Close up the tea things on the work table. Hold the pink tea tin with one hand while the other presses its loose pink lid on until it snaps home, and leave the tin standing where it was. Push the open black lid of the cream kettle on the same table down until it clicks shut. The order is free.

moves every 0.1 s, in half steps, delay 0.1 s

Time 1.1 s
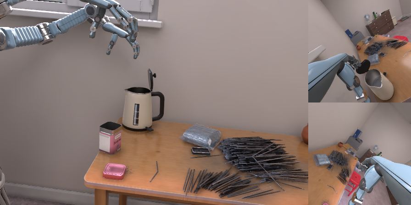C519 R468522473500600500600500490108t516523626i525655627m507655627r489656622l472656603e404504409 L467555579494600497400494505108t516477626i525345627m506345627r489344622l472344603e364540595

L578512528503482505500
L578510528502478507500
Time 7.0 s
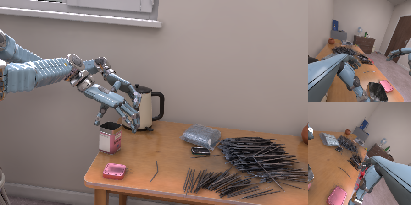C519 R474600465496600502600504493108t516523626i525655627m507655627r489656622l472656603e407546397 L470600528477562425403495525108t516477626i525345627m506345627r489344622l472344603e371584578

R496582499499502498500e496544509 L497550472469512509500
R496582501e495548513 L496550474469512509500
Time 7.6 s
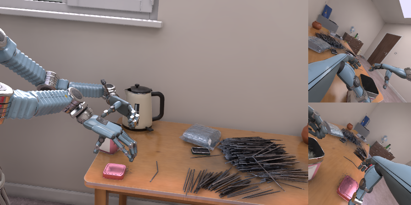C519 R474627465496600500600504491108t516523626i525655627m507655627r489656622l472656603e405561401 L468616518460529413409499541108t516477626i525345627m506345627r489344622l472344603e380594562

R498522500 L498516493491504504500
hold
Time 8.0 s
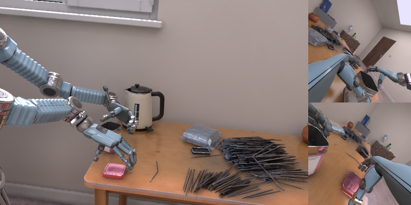C519 R474633465497600500600503491108t516523626i525655627m507655627r489656622l472656603e404565402 L468619516457520412410500544108t516477626i525345627m506345627r489344622l472344603e385594557

hold
hold
R498512500 L494514490
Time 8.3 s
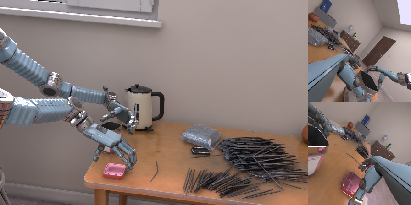C519 R474633465497600500600503491108t516523626i525655627m507655627r489656622l472656603e404565402 L468619516457521412410500544108t516477626i525345627m506345627r489344622l472344603e385594557

R496524499 L489532479
R497534497 L489544470
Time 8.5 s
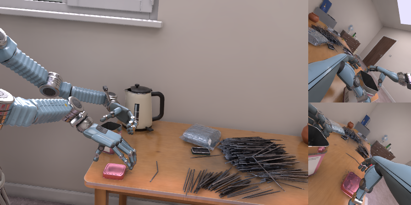C519 R474634465497600500600503491108t516523626i525655627m507655627r489656622l472656603e404565402 L467620516457521412410500544108t516477626i525345627m506345627r489344622l472344603e384595557

R499534498 L491546471
R498528500 L491536477
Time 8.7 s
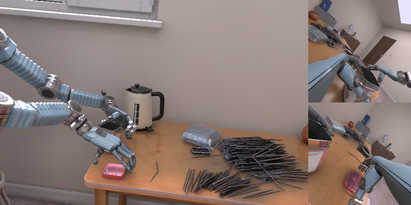C519 R473638465497600500600503491108t516523626i525655627m507655627r489656622l472656603e403567403 L466625513457521412410500544108t516477626i525345627m506345627r489344622l472344603e384597555

R498516500 L493520486
R498506500
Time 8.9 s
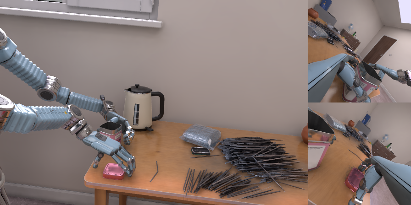C519 R473641464496600500600504491108t516523626i525655627m507655627r489656622l472656603e403569404 L465629510457520412410500544108t516477626i525345627m506345627r489344622l472344603e384598553

L500502500
R500502500500502500500
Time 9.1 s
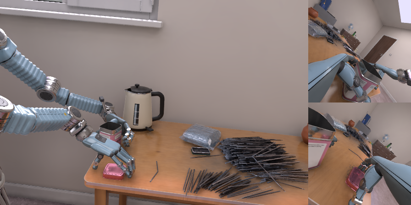C519 R473642464497600500600503491108t516523626i525655627m507655627r489656622l472656603e403570404 L465630509457521412410500544108t516477626i525345627m506345627r489344622l472344603e384598552

L500500500
hold
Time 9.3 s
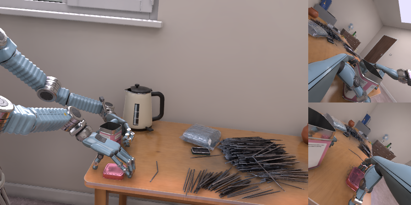C519 R473642465497600500599503490108t516523626i525655627m507655627r489656622l472656603e403570404 L465631509457521412410500544108t516477626i525345627m506345627r489344622l472344603e384598552

Rt500503501i500498500r500497500
Rt501505501
Rt501505501i500498500r500497500
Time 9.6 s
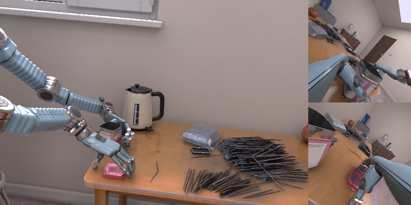C519 R473642465497600500599503490108t516524627i525654627m507655627r489654622l472656603e403570404 L465631509457521412410500544108t516477626i525345627m506345627r489344622l472344603e384598552

Rt501509502i500498500m500499500r500497500
Rt501509502i500498500m500493502r500497500
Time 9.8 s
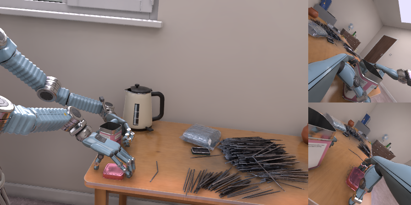C519 R473642465497600500599503490108t517528627i525653627m507655627r489653622l472656603e403570404 L465631509457521412410500544108t516477626i525345627m506345627r489344622l472344603e384598552

Rt501509502i500498500r500497500
Rt501509502i500498500
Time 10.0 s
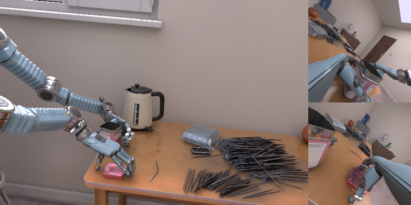C519 R473642465497600500599503490102t518534629i525651627m507653627r489650622l472656603e403570404 L465631509457521412410500544108t516477626i525345627m506345627r489344622l472344603e384598552

Rt501509501i500498500m500496501
Rt501509501i500498500
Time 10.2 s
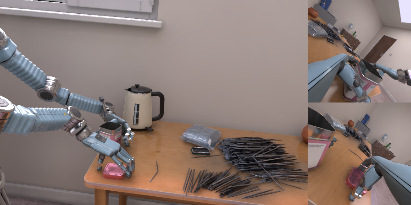C519 R473642464497600500599503490096t518539630i525650627m507651628r489649622l472656603e403570404 L465631509457521412410500544108t516477626i525345627m506345627r489344622l472344603e384598552

Rt501508501
Rt501508501i500499500
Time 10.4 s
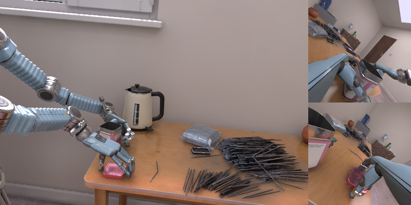C519 R473642464497600500599503490089t519545631i525649627m507651628r489649622l472656603e403570404 L465631509457521412410500544108t516477626i525345627m506345627r489344622l472344603e384598552

Rt501508500
R498502500t501509500
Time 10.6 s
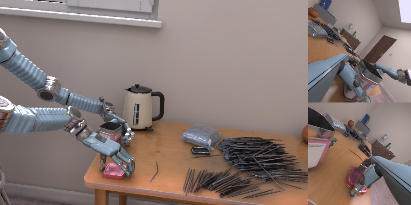C519 R473642464497600500599503490083t519551631i525648627m507651628r489649622l472656603e403570404 L465631509457521412410500544108t516477626i525345627m506345627r489344622l472344603e384598552

hold
Rt501509500 Lt500495500i500506500m500506500r500506500l500503503
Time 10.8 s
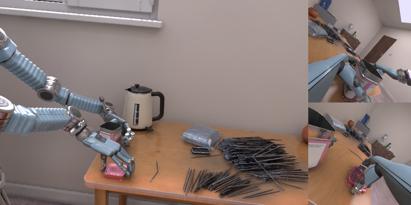C519 R473642464497600500599503490080t520553631i525649627m507651628r489649622l472656603e403570404 L465631509457521412410500544108t516477626i525345627m506345627r489344622l472344603e384598552

Rt501509499i500497500 Lt500491502i500512500m500512500r500512500l500509503
Rt501509499i500495501 L500502500t500489501i500512500m500512500r500512500
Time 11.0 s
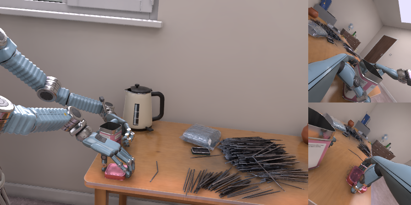C519 R473642464497600500599503490078t520556631i525650627m507651628r489649622l472656603e403570404 L465631509457521412410500544108t516474627i525349627m506348627r489348622l472346605e384598552

Rt501510499i500493502 L500504500t500490500i500512500m500512500r500512500l500512500
R498498500t501511499i501493502r500499500 Lt500488500i500512500m500512500r500512500l500511499
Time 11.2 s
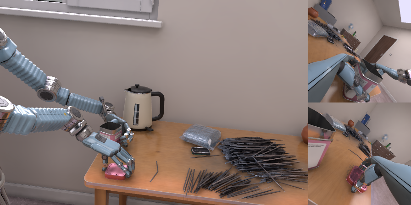C519 R473642464497600500599503490077t520557631i525651626m507651628r489649622l472656603e403570404 L465631509457521412410500544091t516466628i525359627m506359627r489358622l472356607e384598552

R500478502500496502500t501511499r500498500 Li500512500m500512500r500512500l500511499
R500454506501490502500e510466484 Li500511500m500512500r500511500l500510499
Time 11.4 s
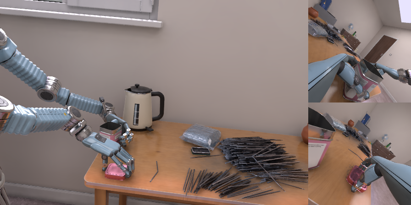C519 R473642464497600500599503490077t521559631i525651626m507652628r489650622l472656603e403570404 L465631509457521412410500544081t516462630i525366627m506365627r489365622l472363607e385598552

R499440514503480503500t501511498e511452474 L498500500t500502499i500501500m501500500r499500500l500505500
R500438516503470503500r500498501e508450469 Lt500501501i500502500m500501500r500501500
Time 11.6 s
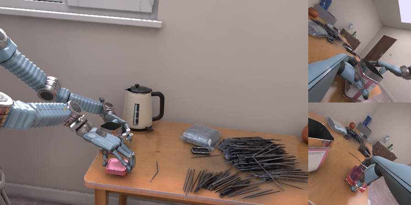C519 R473635465496600500600504496077t521559631i526651626m507652628r489649622l472656603e404567402 L465631509457521412410500544080t516464627i525367627m506367627r489368622l472369606e384598552

R501444519503466503500 Lt500496502i500505500m500502500
R501454521503466503500r500497502 Lt500492502i500507501
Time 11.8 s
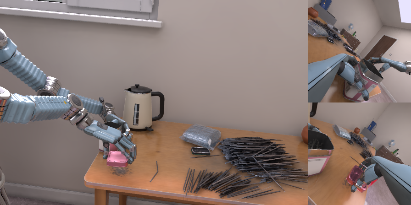C519 R473627468495600501599505512077t521559630i526652626m507652628r489650622l472656603e405559397 L465631509457521412410500544080t516464628i525368627m507367627r488367622l472369606e384598552

R501462521503466503500i500495502r500496502 Lm500503500
R499466522503464503500r500495502 Lt500493500m500503500l500501500
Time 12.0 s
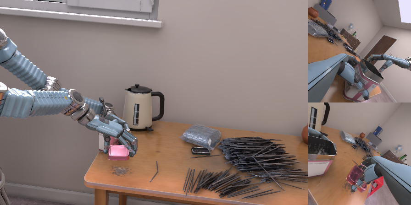C519 R473624470494600501597506522077t521559630i526652626m507652628r489650623l472656603e405557396 L465631509457521412410500544078t516463629i525369627m507368627r489367622l472369606e384598552

R499468522503464503500 Li499506500r500502500
R498464526503466503500
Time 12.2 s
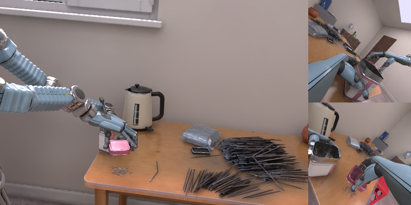C519 R473621473492600501593507535077t522559630i525653626m507653628r488650623l472656603e405553394 L465631509457521412410500544078t516463628i525368628m507368627r489367622l472370606e384598552

R497460530503466503500
R495458536501466502500r500499499e511450515 Lt501493501
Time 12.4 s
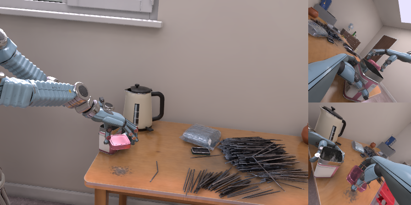C519 R473617476491600501588507548077t522559630i525653626m507653628r488649623l472656603e405549394 L465631509457521412410500544079t516463628i525368628m507368627r489367622l472370606e384598552

R490452549500468502500r501500499
R485448562498466500500r501500498
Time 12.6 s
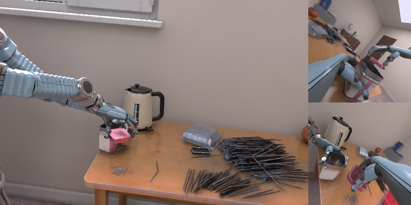C519 R472610482490600500579508561077t522559630i525653626m507653628r489650622l472656603e407541397 L465631509457521412410500544079t516463628i525368628m507368627r489367622l472370606e385598552

R477458566499466498500r501498499
R474472562499466496500i500494502r500496501
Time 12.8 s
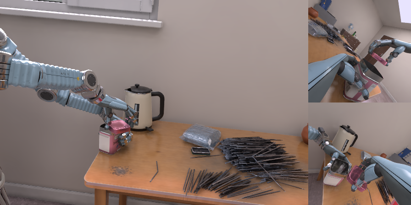C519 R470606487491600498572508569077t522560630i525653626m507653627r489651621l472656603e408539399 L465631509457521412410500544079t516463628i525368628m507368627r489367622l472370606e385598552

R473488557501466494500r500495502
R473502551502468492500
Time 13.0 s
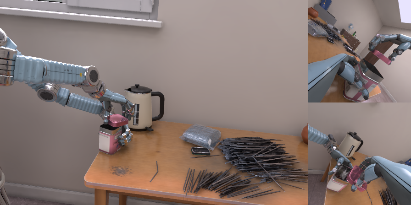C519 R467604494493600497562507578077t522560630i525653626m507653627r489650621l472656603e409538403 L465631509457521412410500544079t516463628i525368628m507368627r489367622l472370606e385598552

R478516540502472492500
R482520533501476494500r500498501 L500502500
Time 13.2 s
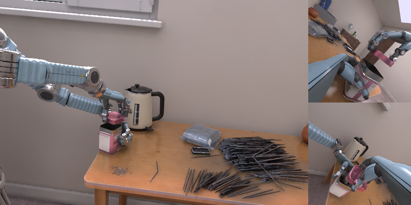C519 R464605500496600497553505585077t522560630i525653626m507653628r489650622l472656603e410539405 L465631509457521412410500544079t516463628i525368628m507368627r489367622l472370606e384598552

R489520520500486498500r500497502
R494518509500494500500r500496502
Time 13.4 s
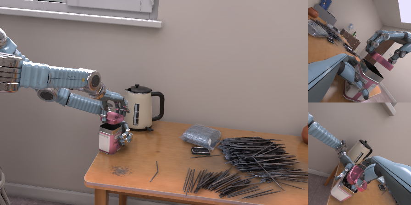C519 R463607503498600497546504589077t522560630i525653626m507653628r489650622l472656603e410543407 L465631509457521412410500544079t517463628i525368628m507368627r489367622l472370606e385598552

R498510501r500495502
Rr500494502
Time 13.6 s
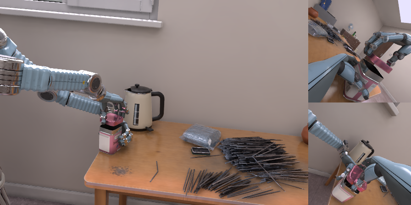C519 R462609503498600497544504590077t522560630i525653626m507653628r489650622l472656603e411544408 L465631509457521412410500544079t517463628i525368628m507368627r489367622l472370606e385598551

hold
hold
R500510492510498500500e496516484
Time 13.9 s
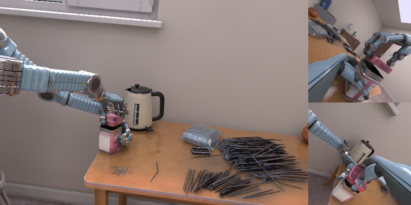C519 R462609503498600497544504590077t522560630i525653626m507653628r488650623l472656603e410545408 L465631509457521412410500544079t517463628i525368628m507368627r489367622l472370606e385598551

R500520485518498500500
R501522486515500500500
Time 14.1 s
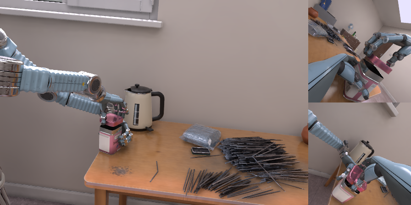C519 R462610503498600500544501590077t522560630i525653626m507653628r488650623l472656603e410546407 L465631509457521412410500544079t517463628i525368628m507368627r489367622l472370606e385598552

R501516494508500500500
R497510505
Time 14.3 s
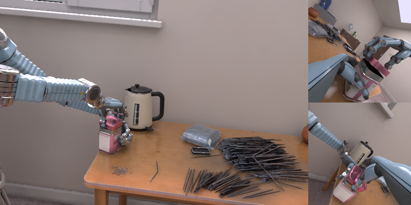C519 R463612502498600506544495590077t522560630i525653626m507653628r488650623l472656603e409550404 L465631509457521412410500544079t517463628i525368628m507368627r489367622l472370606e385598552

R495504511 Lt499492501
R497500512496500499500
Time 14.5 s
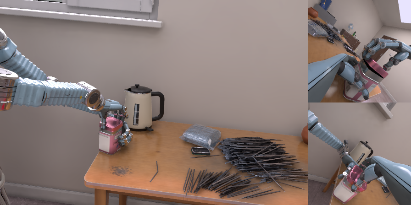C519 R462614502498600507543494590077t522560630i525653626m507653628r488650623l472656603e408552404 L465631509457521412410500544079t517463628i525368628m507368627r489367622l472370606e385598552

R499502506490500498500
R497504503486500497500 L500502498
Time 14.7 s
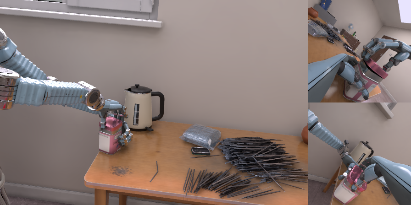C519 R462614503499600505543496590077t522559630i525653626m507653628r488649623l472656603e409550406 L465631509457521412410500544079t516463628i525368628m507367627r489367622l472370606e385598552

R498506501487500495500
R500506500492500498500
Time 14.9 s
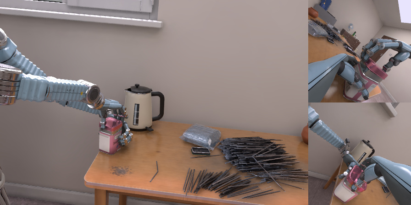C519 R462614503500600501543499590077t522559630i525653626m507653628r488649623l472656603e410549407 L465631509457521412410500544079t516463628i525368628m507367627r489367622l472370606e385598552

R500504498
R501502496
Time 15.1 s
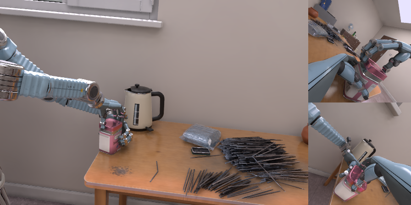C519 R462615503501600498543502590077t522559630i525653626m507653628r488649623l472656603e410548408 L465631509457521412410500544079t516463628i525368628m507367627r489367622l472370606e385598552

hold
hold
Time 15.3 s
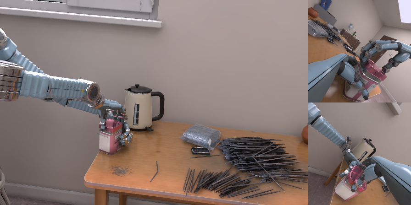C519 R462615503500600497543502590077t522559630i525653626m507653628r488649623l472656603e410548408 L465631509457521412410500544079t516463628i525368628m507367627r489367622l472370606e385598552

R500500500
R500502500t500508500i500496502m500497501r500499500
R500506500t500503500i500499501m500499501r500499500
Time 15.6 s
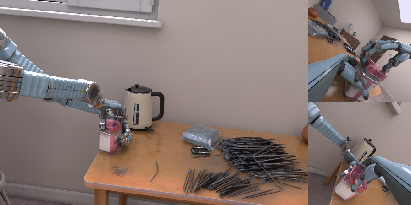C519 R462615503500600497543502590077t522559630i525653626m507653628r488649623l472656603e410548408 L465631509457521412410500544079t516463628i525368628m507367627r489367622l472370606e385598552

R500510500t500499498i500501500m500501500r500501500
R500508502i500503500m500501500r500503500
